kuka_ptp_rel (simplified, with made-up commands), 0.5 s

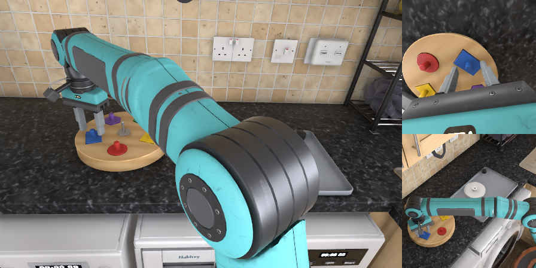R joints -35 18 76 0 86 59, 702 447 68, 0 0 -100, 41 91 0, 50. Camera 49 201 476, 83 -8 -55, -7 -100 5

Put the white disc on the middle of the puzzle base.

PTP_REL {A1 5.55, A2 -6.92, A3 6.27, A4 0.00, A5 0.65, A6 -5.55}
